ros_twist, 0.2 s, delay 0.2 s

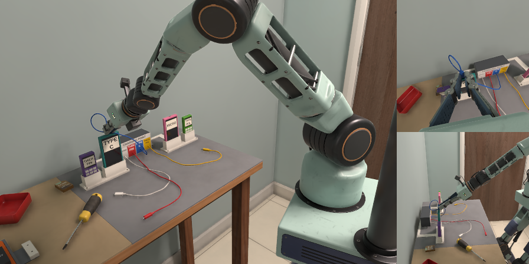R 692 4 178, 79 -22 -58, -28 -96 -1, 11. Camera -30 671 574, 47 -78 -41, -87 -49 -4

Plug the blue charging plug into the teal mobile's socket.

twist: {linear: {x: 0.000, y: 0.000, z: -0.024}, angular: {x: 0.01, y: 0.04, z: 0.01}}
gripper: {position: 0.000}
